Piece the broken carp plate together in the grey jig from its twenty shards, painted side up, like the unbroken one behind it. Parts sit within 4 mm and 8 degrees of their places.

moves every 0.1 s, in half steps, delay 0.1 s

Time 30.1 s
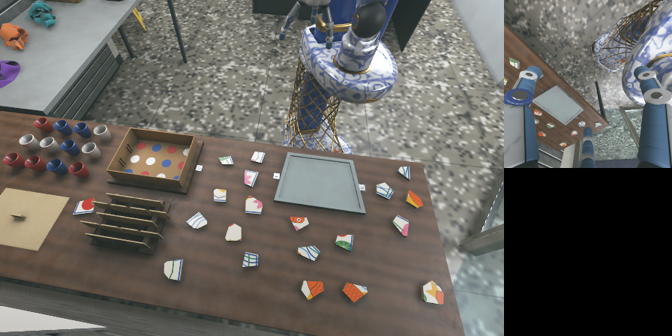C558 R546603438500600500598500519142t500418647i571541647m429541647e596535501

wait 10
R500494500
R500480500e500482500
R500464500e500464500
R500452500e500454500
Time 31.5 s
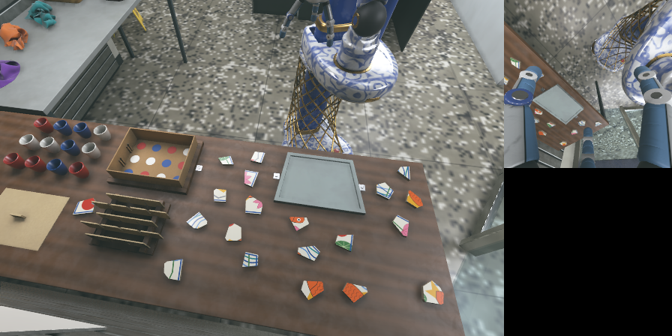C558 R546597438500600500598500520142t500418647i571541647m429541647e596531501

R500448500e500456500
R500452500e500458500
R500458500e500458500
R500470500e501458498
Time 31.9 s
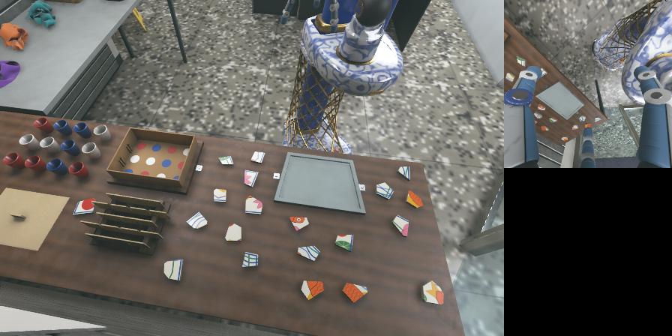C558 R546588438500600499598500520142t500418647i571541647m429541647e596522501

Re501474498
hold
hold
hold
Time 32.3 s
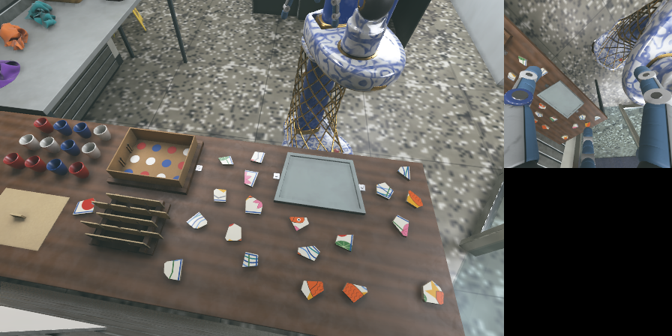C558 R546587438500600500598500519142t500418647i571541647m429541647e596519501

hold
B501499500
B503495498
B507489494
B512481491
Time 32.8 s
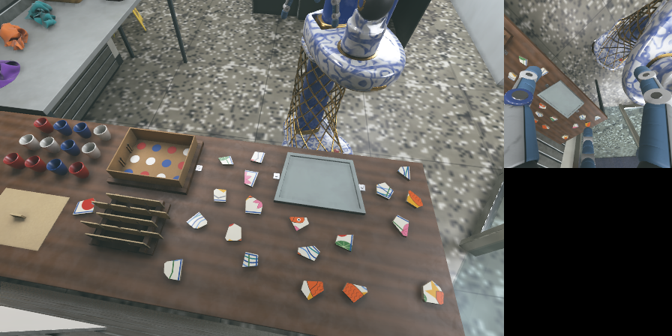C558 R545587437500600499598500519142t500418647i571541647m429541647e594519499

B517474487
B521467484
B525461481
B529455479
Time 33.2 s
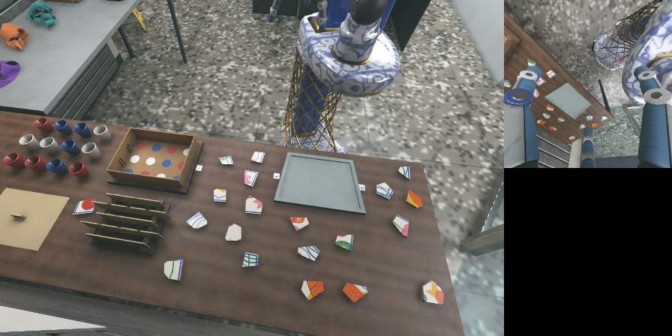C558 R530587429500600499599500514142t500418647i571541647m429541647e583519489

B532451476
B534446474
B536442473
B538440472
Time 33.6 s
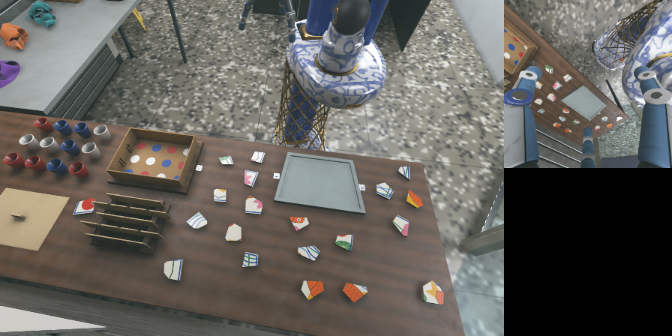C558 R510587418500600499600500508142t500418647i571541647m429541647e564519473

B539439470
B539438470
B539438471
B538439471
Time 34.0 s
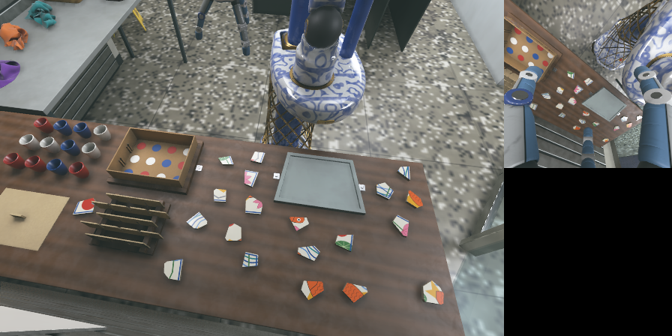C558 R481587406500600499600500500142t500418647i571541647m429541647e540519456

B536442472
B535445474
B533449476
B529454478
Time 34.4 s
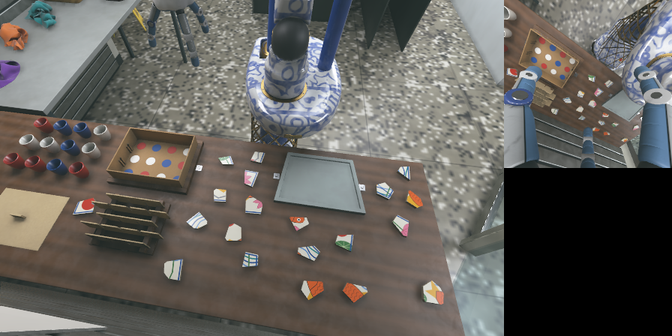C558 R450587396500600500600500491142t500418647i571541647m429541647e517519442

B526459480
B522465483
B518472486
B514479490
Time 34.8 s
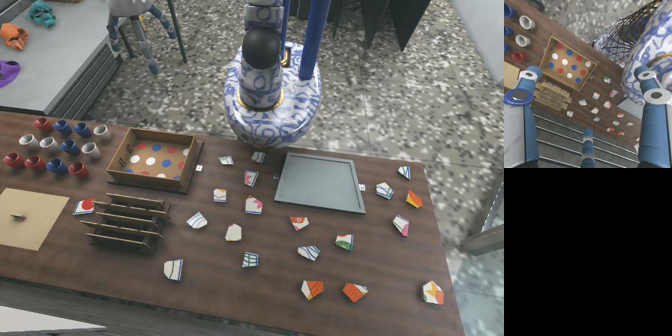C558 R432587392500600500599500486142t500418647i571541647m429541647e501519435

B509486494
B505493497
hold
hold
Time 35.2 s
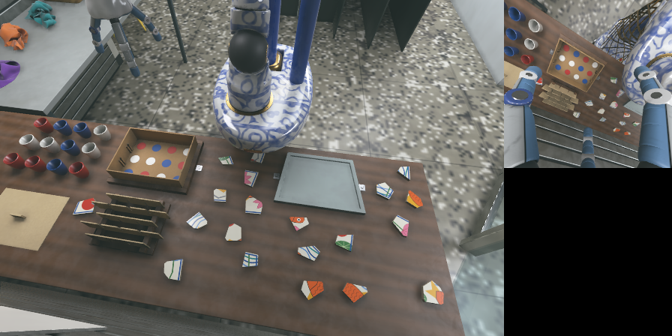C558 R428587391500600499599500485142t500418647i571541647m429541647e497519433

hold
hold
hold
hold
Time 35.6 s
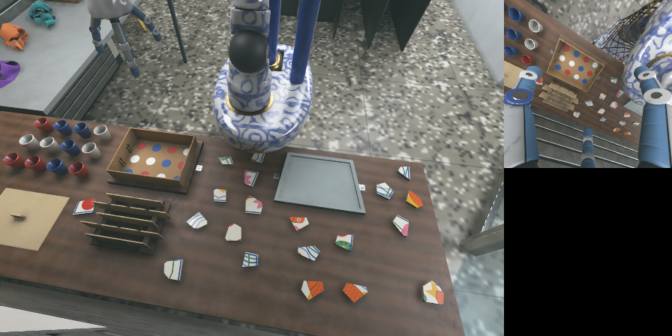C558 R428587391500600499599500485142t500418647i571541647m429541647e497519433

R506512483t500504500i496498500m504498500
R511526461500498500500t500510500i492495500m508495500
R519540438500496500500t500512500i490494500m510494500
R526550422500494500500t500510500i491495500m509495500
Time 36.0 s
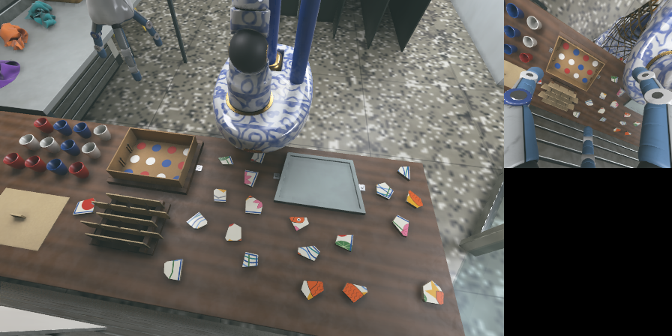C558 R430590385500600500599500485134t500425647i565537647m435537647e496518429

R536560411500494500500t500507500i491495500m509495500
R543566405500494500500t500506500i491495500m509495500
R552568405497494501500t500505500i491495500m509495500
R559568408497492501500t500506500i491495500m509495500
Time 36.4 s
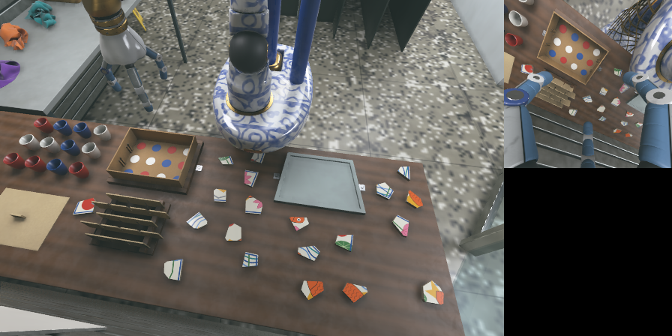C558 R437603367500600501599500490110t500435647i554531647m446531647e494516417

R567566414498492499500t500507500i491495500m509495500
R573566417498492499500t500508500i491495500m509495500
R576564418497492501500t500508500i490494499m510494499
R575562416497490501500t500508499i490494495m510494495
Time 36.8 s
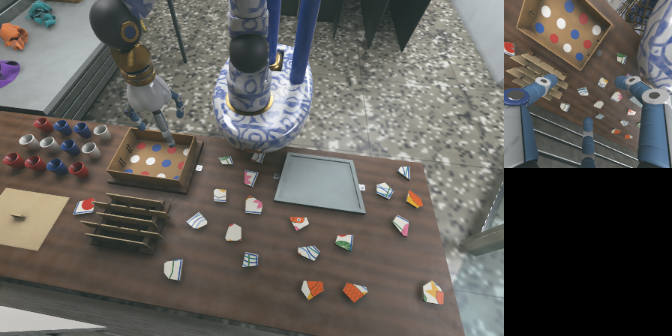C558 R451618349500600501600500495089t500444647i544525647m456525647e495516402

R572558414498490499500t500508499i490494491m510494491
R571558411498490499500t500508500i495497494m505497494
R573556410498490499500t500510495i496498494m504498494
R576552409498490499500t500512491i497498495m504498495
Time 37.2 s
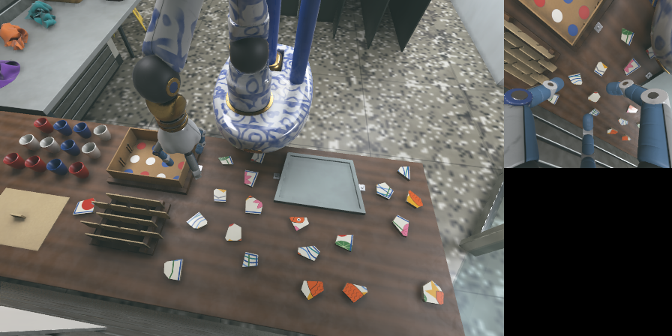C558 R466630330500600501600500503065t500454646i533519639m467519639e499519384

R578550410496490498500t500510491
R582548412496490498500
R585546413498490499500t500502497m500500499
R590544413498490499500t500501498e545542430
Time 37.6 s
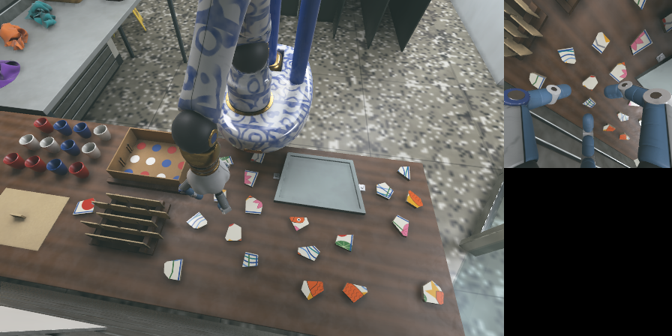C558 R483640312500600501600500510052t500465637i530517635m471517635e505526367

R591542416498490499500t500502502i494497498m505497498
R593542419498490499500t500498502i499500500m499500500
R598540424496490498500t500501499i499500500m501500500
R602540430496492498500t500500497i503501501m498501501
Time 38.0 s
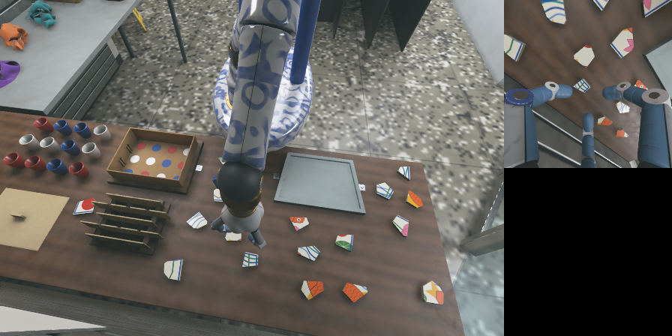C558 R502650295500600501599500517049t500465638i527516634m473516634e515536354

R606538436498492499500i502501500
R609538439498490499500t500500499e556558464
R614536446498490499500
R615536453498492499500
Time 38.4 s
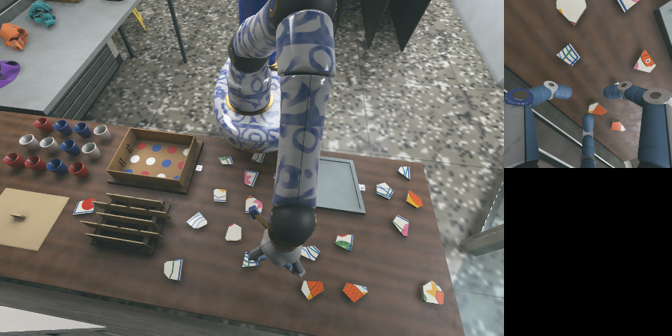C558 R527659281500600501597500524051t500466635i529517634m472516635e526549346

R618534457498492499500
R619534459496492498500
R622536463496492498500
R617536465498492499500
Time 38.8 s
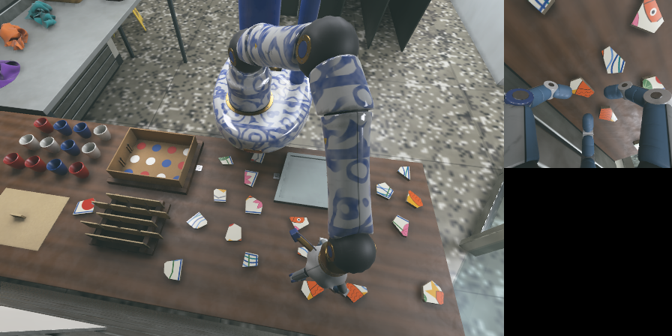C558 R548665273500600501596500528051t500466635i529517634m471516635e536563341

R602534469498494499500e542588484
R586534475499496497500e535584491
R560530483e520568489
R534526489498498499500
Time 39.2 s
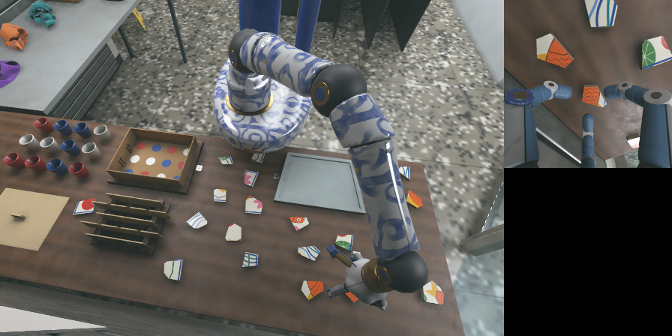C558 R568672267500600501595500532051t500466635i529517634m471516635e543581338

R514516493498498499500
hold
hold
hold
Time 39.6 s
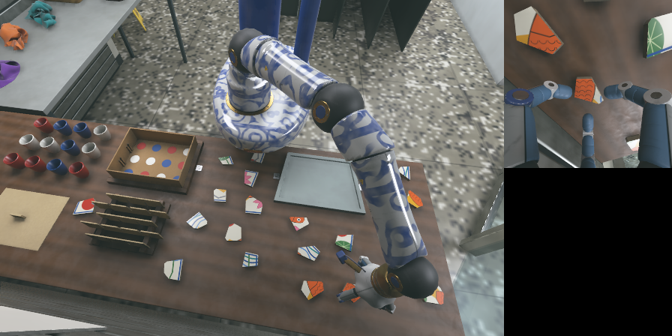C558 R571675266500600500595500533051t500466635i529517634m471516635e544584337

hold
R497516497
R495532491
R495540491
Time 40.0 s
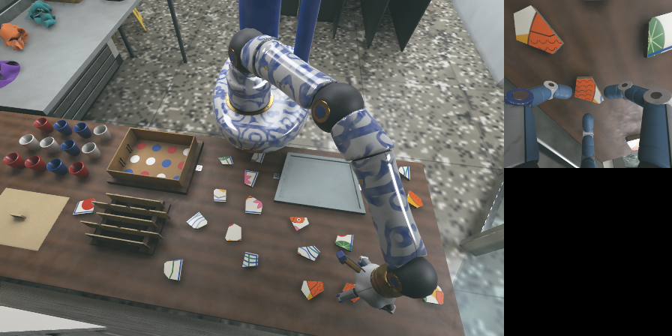C558 R570678265500600500595500533051t500466635i529517634m471516635e543587336

R497532497
R500518500
R500506500
R500502500500502500500
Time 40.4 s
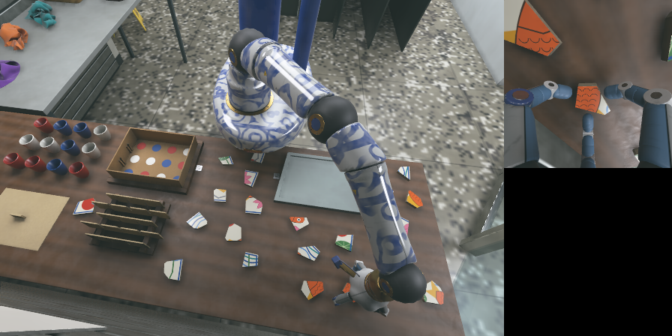C558 R570683265500600500595500533051t500466635i529517634m471516635e543591335

hold
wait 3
R500500500
R500502500
R500504500
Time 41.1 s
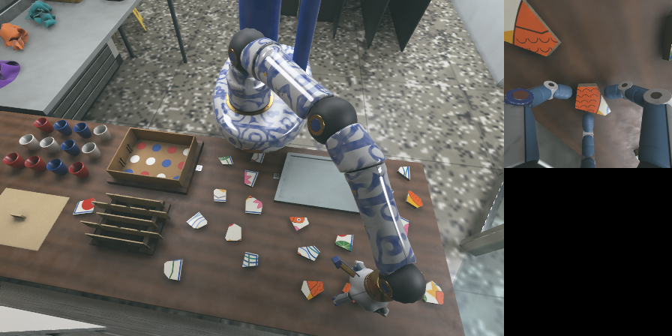C558 R570683265500600500595500532051t500466635i529517634m471516635e543592335

R500504500
hold
R498502499
R498502499
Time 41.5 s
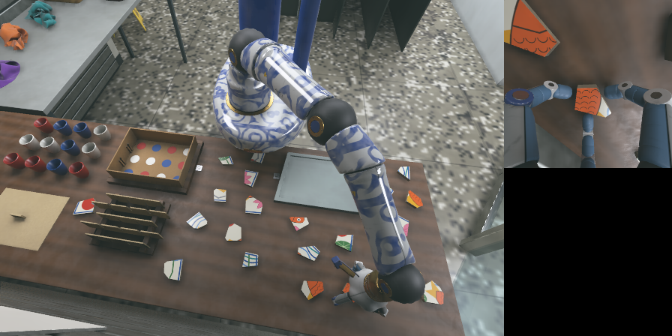C558 R570684265500600500595500532051t500466635i529517634m471516635e543592335

R500504500
hold
R499502502
R500500500m499501500
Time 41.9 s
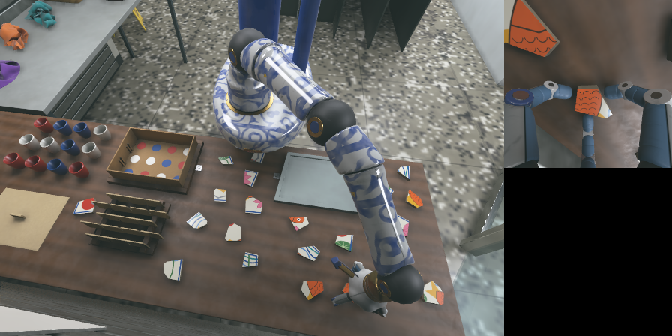C558 R570685265500600500595500532051t500466635i529517634m471516634e543593335

R500498500
hold
hold
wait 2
R499498502
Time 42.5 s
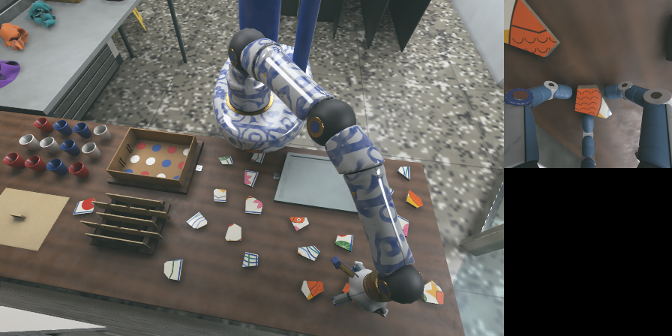C558 R570684265500600500595500532052t500466635i529517634m471517635e543593335

R497496501498500499500
hold
R499498502
hold
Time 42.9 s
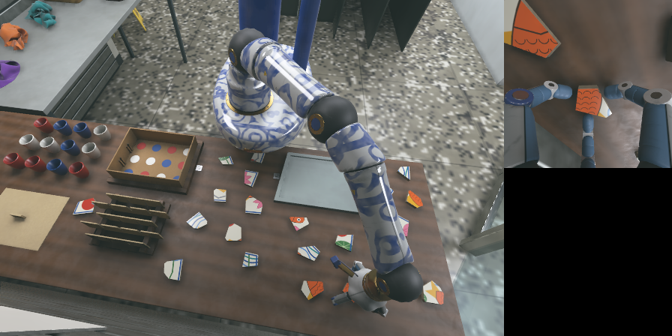C558 R570684265500600499595500532052t500466635i529517634m471517635e543591335

hold
Rt500503498i497498498m503498498
Rt500509498i493496498m507496498
Rt500507499i495497499m505497499
Rt500502499i496498498m504498498
